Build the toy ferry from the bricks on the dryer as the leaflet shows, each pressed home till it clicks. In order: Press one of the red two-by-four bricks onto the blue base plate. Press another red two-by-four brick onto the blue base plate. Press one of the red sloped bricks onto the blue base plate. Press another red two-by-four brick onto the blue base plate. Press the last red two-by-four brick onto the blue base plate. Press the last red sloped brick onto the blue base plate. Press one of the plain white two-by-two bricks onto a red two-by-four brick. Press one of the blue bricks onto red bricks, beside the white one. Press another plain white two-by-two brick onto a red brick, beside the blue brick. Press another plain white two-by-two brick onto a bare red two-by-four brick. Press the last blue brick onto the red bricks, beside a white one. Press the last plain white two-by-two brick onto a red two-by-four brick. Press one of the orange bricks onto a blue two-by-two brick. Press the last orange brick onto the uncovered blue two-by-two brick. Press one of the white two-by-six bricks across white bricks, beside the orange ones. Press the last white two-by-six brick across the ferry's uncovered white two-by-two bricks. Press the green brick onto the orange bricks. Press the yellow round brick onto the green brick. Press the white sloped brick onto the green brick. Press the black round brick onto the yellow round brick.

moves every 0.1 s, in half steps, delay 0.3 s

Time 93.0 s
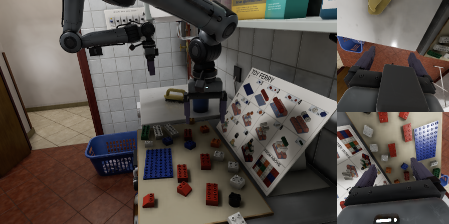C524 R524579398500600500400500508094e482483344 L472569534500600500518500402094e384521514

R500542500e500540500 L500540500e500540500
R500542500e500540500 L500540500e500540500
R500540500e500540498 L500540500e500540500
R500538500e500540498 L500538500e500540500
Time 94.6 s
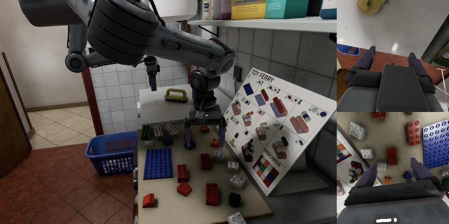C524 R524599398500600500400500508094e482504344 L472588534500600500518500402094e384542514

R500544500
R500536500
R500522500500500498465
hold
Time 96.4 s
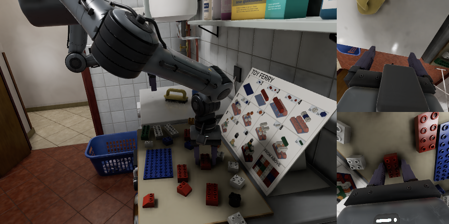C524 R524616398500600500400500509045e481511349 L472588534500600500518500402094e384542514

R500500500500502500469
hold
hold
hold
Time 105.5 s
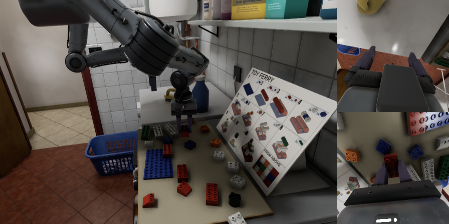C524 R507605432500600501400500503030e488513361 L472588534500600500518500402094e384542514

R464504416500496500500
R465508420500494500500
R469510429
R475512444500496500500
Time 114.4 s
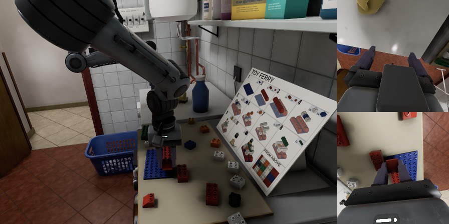C524 R492607386499600500400499497030e468495329 L472588534500600500518500402094e384542514

R499522502
R499518502
R500514502500500498500
R500512502
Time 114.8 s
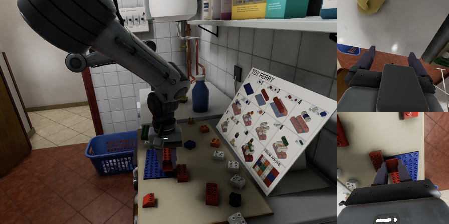C524 R493610386499600501400499497030e469497330 L472588534500600500518500402094e384542514

R500510500
R500506500
R500504500
hold
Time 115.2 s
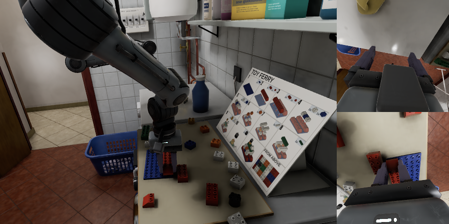C524 R492613387500600500400500497030e469498330 L472588534500600500518500402094e384542514

hold
R500512500
R500520500
R500520500
hold
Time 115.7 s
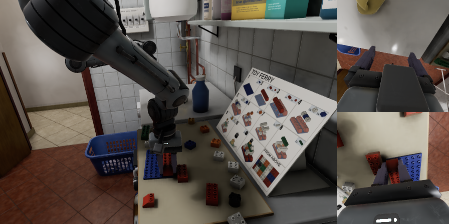C524 R492613387500600500400500497030e469499331 L472588534500600500518500402094e384542514

R500510500
R500502500500500500510
R500500500500500500509
hold
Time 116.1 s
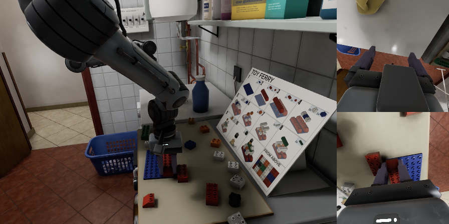C524 R492614387500600500400500497030e469499331 L472589534500600500518500402094e384542514

hold
hold
hold
hold
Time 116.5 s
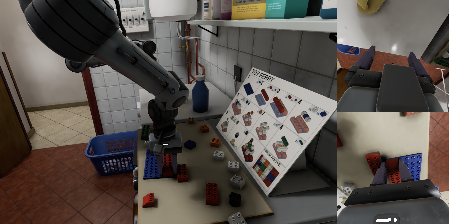C524 R492614387500600500400500497039e469499331 L472588534500600500518500402094e384542514

hold
R500474500
R503450497500502500506
R522454482500504500500
R539474467500508500500
R557488456500510500500
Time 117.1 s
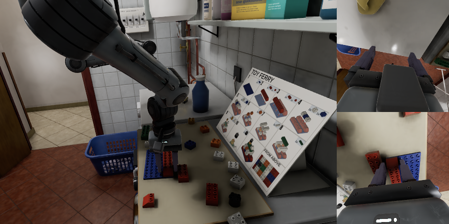C524 R493609387500600500400500497039e468496329 L472588534500600500518500402094e384542514

R567496446500512502500
R572502442500514500500
R572506442500514500500
R567512448500512500500e519500512
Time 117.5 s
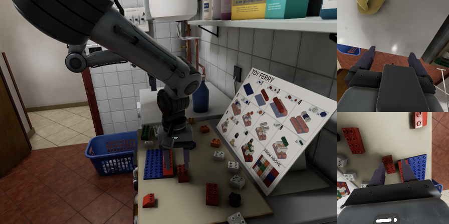C524 R502605379500600500400500503045e468493328 L472588534500600500518500402094e384542514

R560514454500512500500
R548516463500512500500
R530518474500508500500
R515512488
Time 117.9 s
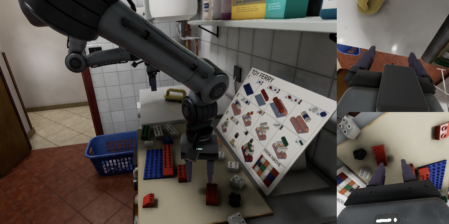C524 R517607367499600501401499513045e471492329 L472588534500600500518500402094e384542514

R505504497
hold
hold
R500516500
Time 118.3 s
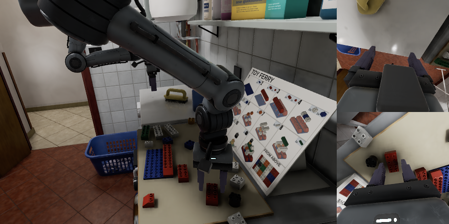C524 R523610362499600501402499518045e474494331 L472588534500600500518500402094e384542514

R500530500
R499530502
R498522500
R500512500
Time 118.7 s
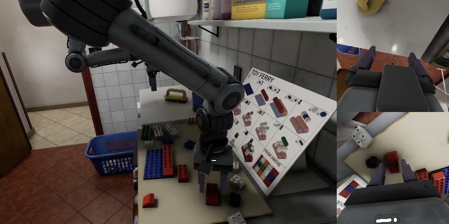C524 R523612362500600501402499518045e474494332 L472588534500600500518500402094e384542514

hold
hold
R500498500500500500460
R500500500500500500460
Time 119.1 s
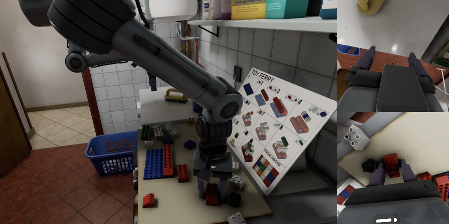C524 R523616362499600501402499518045e475497334 L472588534500600500518500402094e384542514

R502500500500500500460
R500500500
hold
R500500500500500500469
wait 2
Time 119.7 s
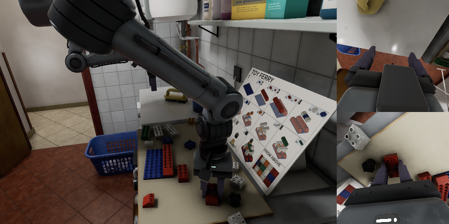C524 R523616362499600501402499518031e475497334 L472588534500600500518500402094e384542514

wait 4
R493482506
R484464517
R467462533498498500500
R450470554500496500500
R437474568500492500500
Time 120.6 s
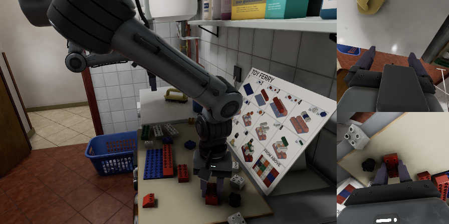C524 R522614363499600501402499518030e474497333 L472588534500600500518500402094e384542514

R430478574500490500500
R429482576500492500500
R429486576500492502500
R427492577500490502500
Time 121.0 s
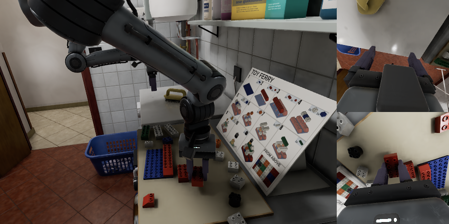C524 R513607373500600500401500515030e471493330 L472588534500600500518500402094e384542514

R427496577500490500500e511526520
R427502579500492500500
R431508576500492500500
R433518571500490502500
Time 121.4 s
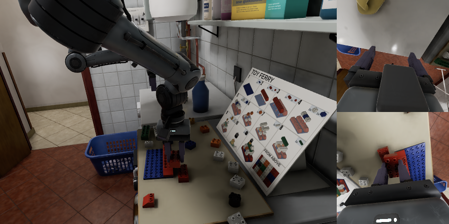C524 R497604390500600500400500508030e471497331 L472588534500600500518500402094e384542514

R442524562500490500500
R458530546500492500500
R473530530
R486518512500498500500
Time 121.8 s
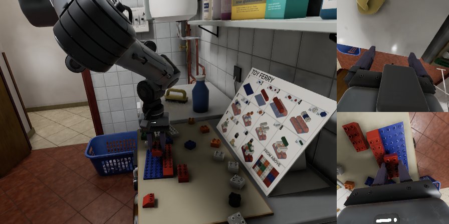C524 R482605407500600500400500501030e473506338 L472588534500600500518500402094e384542514

R497506503502498500500
hold
hold
R500506500
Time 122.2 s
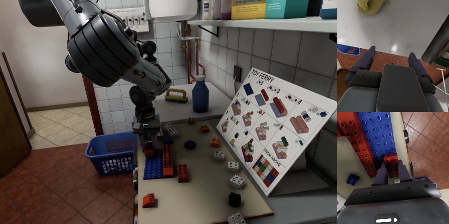C524 R475611414500600500400500497030e473513344 L472588534500600500518500402094e384542514

R502512500
R502512500
R500508500
hold
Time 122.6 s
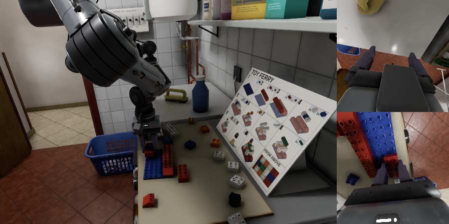C524 R475612414500600501400500497030e473512343 L472588534500600500518500402094e384542514

hold
R498500500
R498498500
hold
hold
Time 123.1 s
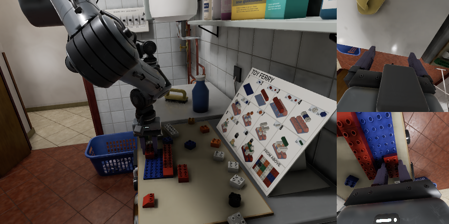C524 R476613414500600501400500496030e472513343 L472588534500600500518500402094e384542514

R500502500
R500504500
R500504500
hold
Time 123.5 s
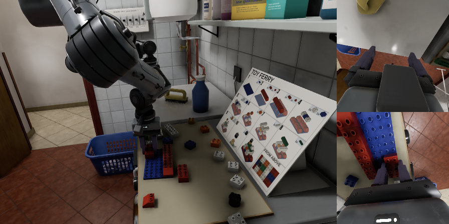C524 R475613414500600501400500497030e472513343 L472588534500600500518500402094e384542514

hold
R500514500
R500524500
R500526500
R500522500
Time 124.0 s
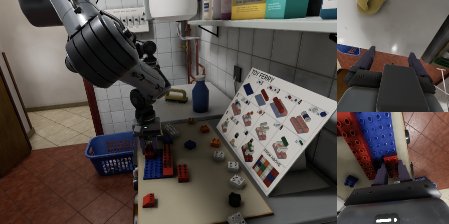C524 R475614414500600501400500497030e472513344 L472588534500600500518500402094e384542514

R500512500
R500500500498502500510
R500498500498502500509
hold
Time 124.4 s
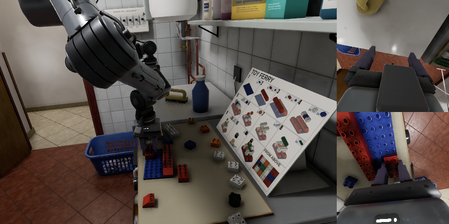C524 R475614414499600501400499496030e472513344 L472589534500600500518500402094e384542514

hold
hold
hold
hold
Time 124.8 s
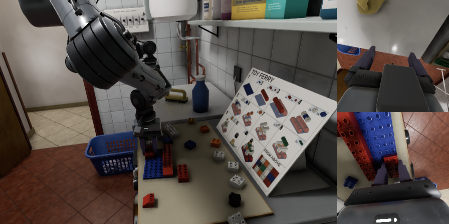C524 R475614414499600500400499497034e472514344 L472588534500600500518500402094e384542514

hold
R500474500
R503450497
R520456480
R538474461500500500500
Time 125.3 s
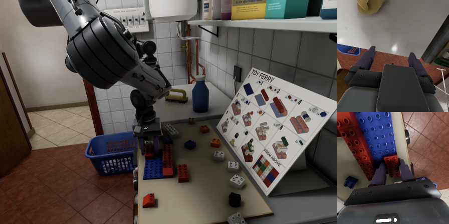C524 R475612414499600500400499497039e473513344 L472588534500600500518500402094e384542514

R554486447e504454466
R564494436500502500500
R568500433
R566504434500502500500
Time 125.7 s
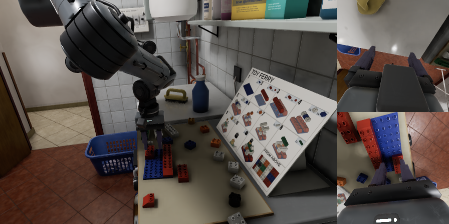C524 R481605409500600500400500497039e473508340 L472588534500600500518500402094e384542514

R565508438
R558512444500502500500
R543514458
R528514472
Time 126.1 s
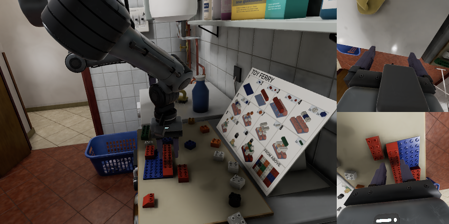C524 R495605394500600500400500499039e472499333 L472588534500600500518500402094e384542514

R515510486
R507504494
hold
hold
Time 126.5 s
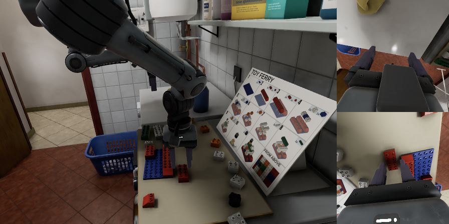C524 R504608385499600500400499500039e472497332 L472588534500600500518500402094e384542514

R500510500
R502518500500498500500
R500522500
R500522500
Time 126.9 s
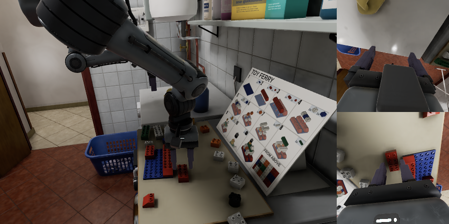C524 R504608385500600500400500500039e472497332 L472588534500600500518500402094e384542514

R500522500
R500520500
hold
R500502500
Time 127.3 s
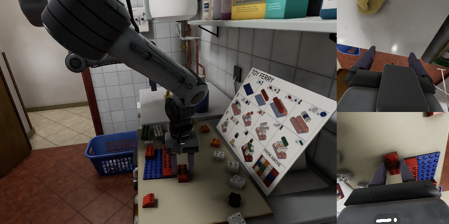C524 R504614385499600500400499499039e472500334 L472588534500600500518500402094e384542514

hold
R500500500500500500461
hold
hold
hold
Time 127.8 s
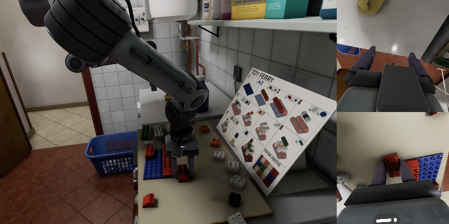C524 R504615385500600500400500499039e472501334 L472588534500600500518500402094e384542514

hold
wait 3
R500472500
R500442500
R498434500
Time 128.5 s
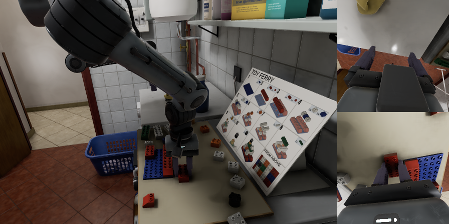C524 R504615385499600500400500499030e472501334 L472588534500600500518500402094e384542514

R489440505
R465446515500498500500
R439454526
R422484532
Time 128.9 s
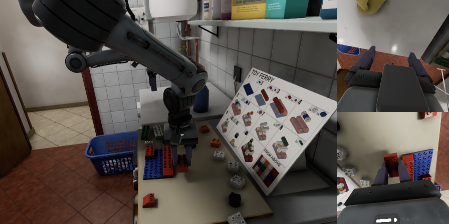C524 R504604385500600500400500499030e472496331 L472588534500600500518500402094e384542514

R416514534e492514502
R422532534e494524508
R435538529e492528510
R450538521
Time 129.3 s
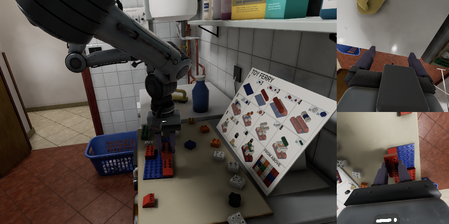C524 R490597391500600500400500498030e469493328 L472588534500600500518500402094e384542514

R466532513
R483518506
hold
hold
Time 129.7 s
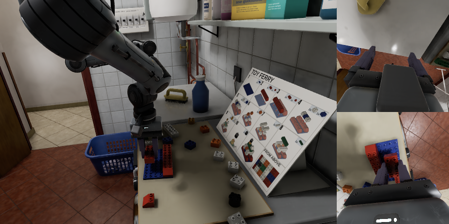C524 R477606397500600500400500498030e467499331 L472588534500600500518500402094e384542514

hold
R502510501
R502520501
R499522502
R499518502
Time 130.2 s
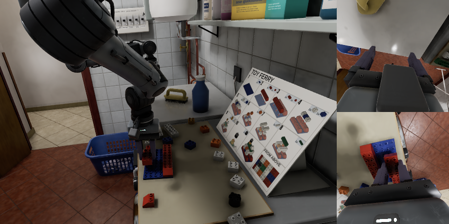C524 R476607397500600500400500498030e467500331 L472588534500600500518500402094e384542514

R500514502
R500510502
R500508502
R500508500
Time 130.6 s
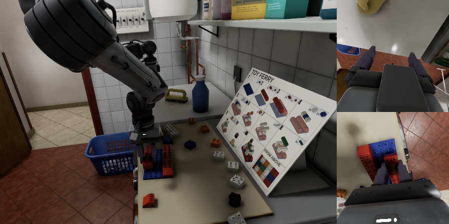C524 R476611398500600500400500498030e467502332 L472588534500600500518500402094e384542514

hold
hold
R500514500
R500526500
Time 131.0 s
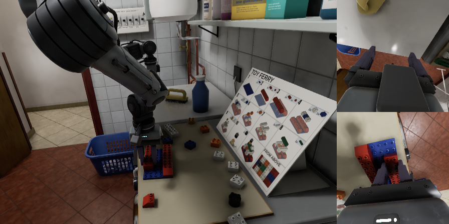C524 R476613398500600501400500497030e467503333 L472588534500600500518500402094e384542514

R500526500
R500522500
R500512500
R500502500500500500510
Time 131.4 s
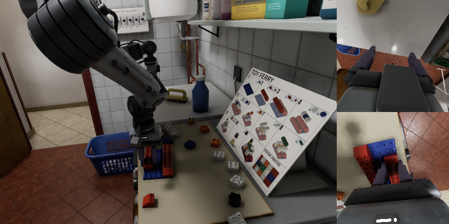C524 R476614398500600501400500497030e467504333 L472588533500600500518500402094e384541514

R500498500500500500509
hold
hold
hold
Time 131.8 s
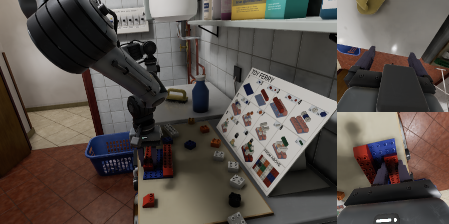C524 R476614398500600501400500497030e467504333 L472589534500600500518500402094e384542514

hold
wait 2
R500486500
R500468500500504500506
R503454495500520500500
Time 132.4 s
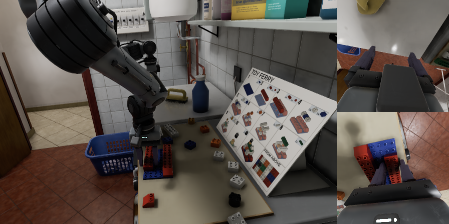C524 R476614398500600501400500497039e467503333 L472588534500600500518500402094e384542514

R501446487498538500500
R502450468498552500500
R505462447500560500500
R505480433500564500500
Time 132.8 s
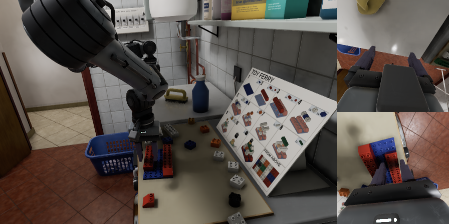C524 R476607398500600501400500504039e467501331 L472588534500600500518500402094e384542514

R506494428500566500500
R506506428500566502500
R507512430500564500500
R507518430500564500500
